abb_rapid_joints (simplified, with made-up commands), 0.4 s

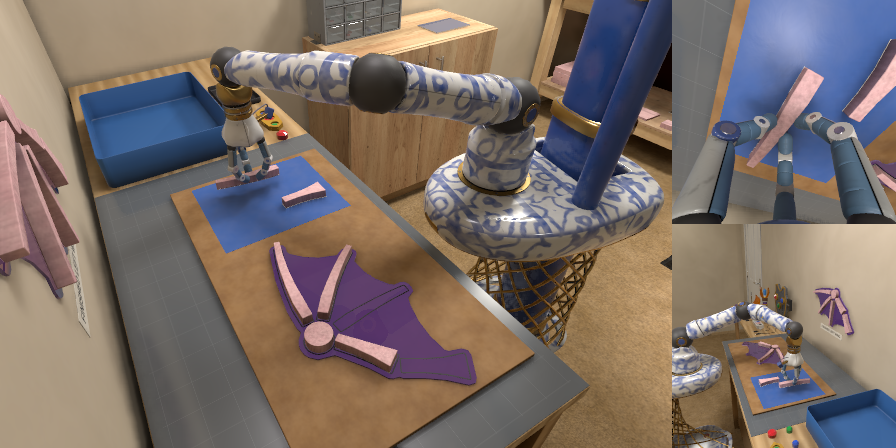R joints -16 68 -76 75 65 83 -153, 588 -192 64, 0 -1 -100, -15 99 -1, 21, tips 0 -17 147, 16 12 148, -14 10 147. Torso joints 466. Camera 631 689 624, -20 -73 -65, -95 30 -4
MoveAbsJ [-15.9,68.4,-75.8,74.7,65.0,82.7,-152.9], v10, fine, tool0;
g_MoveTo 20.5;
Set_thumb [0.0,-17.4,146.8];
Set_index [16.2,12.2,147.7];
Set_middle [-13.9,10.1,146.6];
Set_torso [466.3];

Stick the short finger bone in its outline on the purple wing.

MoveAbsJ [-28.3,67.5,-81.9,85.5,66.6,84.6,-125.9], v200, fine, tool0;
g_MoveTo 5.8;
Set_thumb [0.0,-8.3,142.9];
Set_index [16.0,8.6,147.4];
Set_middle [-11.3,2.6,144.1];
